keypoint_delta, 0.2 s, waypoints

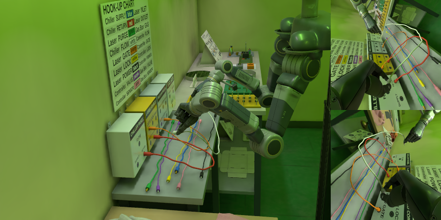R 100 572 1583, -59 78 20, -33 0 -95, 1, tips 15 36 124, 16 58 126, 7 45 63, -10 43 56, -22 42 51. L 13 522 1206, -62 78 7, -9 1 -100, 1, tips 14 -35 124, 16 -57 125, 6 -45 63, -10 -43 56, -22 -42 51. Base. Camera 730, -3 34 94, 100 8 0

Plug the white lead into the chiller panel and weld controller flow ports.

R464511497489495489494495497t503525490i505476489m500500500r500500500l501499500 L466503506495495513496495504t503476490i504522490m500500500r500500500l500500500 B500500500
